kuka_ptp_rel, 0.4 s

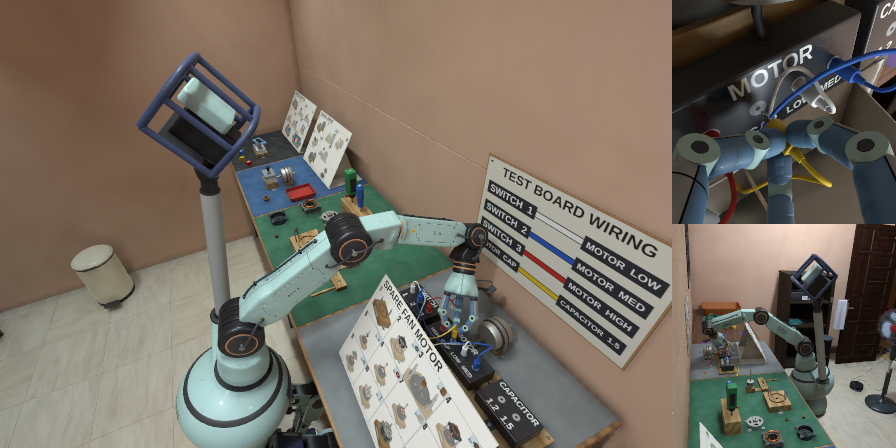R joints 3 39 61 -33 95 130, 510 -162 98, -39 -53 -75, -47 -59 66, 5, tips 0 -7 142, 12 3 145, -12 3 145. Torso joints 157. Base. Camera 101 -639 899, 18 78 -59, 95 -29 -9

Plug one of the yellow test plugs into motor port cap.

PTP_REL {A1 -0.09, A2 0.36, A3 0.51, A4 0.06, A5 -0.68, A6 0.55}
GRIP(0.0)
SET_index({index_x 0.0, index_y 0.0, index_z -0.9})
